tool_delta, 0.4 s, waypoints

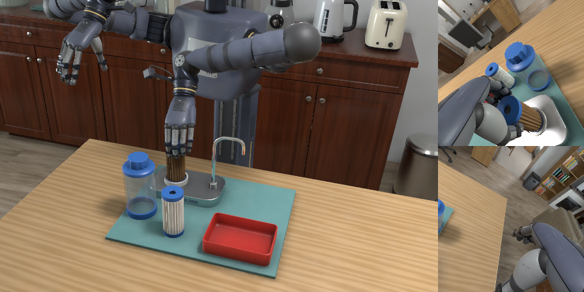R -334 449 1114, 0 100 0, -54 0 -84, 96, tips 15 -12 123, 21 106 124, 4 106 125, -13 107 122, -28 104 102. L -100 615 1021, 0 100 0, 13 0 99, 42, tips 16 -22 124, 21 -79 126, 4 -79 126, -12 -73 121, -27 -75 109. Camera 760, 1 51 86, 100 -3 0

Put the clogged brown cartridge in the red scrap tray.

R500500500500500500500 L494491470500500500485t503464486i499526493m501517495r500503500l500504500
